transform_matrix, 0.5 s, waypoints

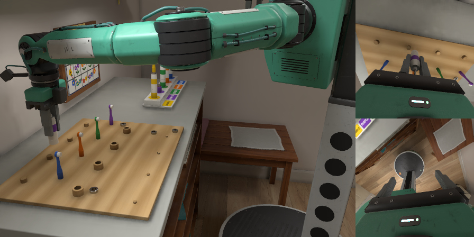R 302 -156 337, 0 0 -100, 0 -100 0, 110. L 518 691 89, 0 0 -100, 38 -92 0, 23. Base. Camera -154 1152 426, 49 -79 -38, -85 -53 2
right matrix: 1.000 0.000 -0.002 0.302 0.000 -1.000 -0.002 -0.156 -0.002 0.002 -1.000 0.337; gripper: 0.110
left matrix: 0.925 0.381 0.001 0.518 0.381 -0.925 -0.003 0.691 0.000 0.003 -1.000 0.089; gripper: 0.023
base: 0.000 0.000 0.000

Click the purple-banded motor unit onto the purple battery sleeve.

right matrix: 1.000 0.000 -0.002 0.302 0.000 -1.000 0.000 -0.157 -0.002 0.000 -1.000 0.337
left matrix: 0.925 0.381 0.000 0.561 0.381 -0.925 -0.004 0.514 -0.002 0.003 -1.000 0.131; gripper: 0.000
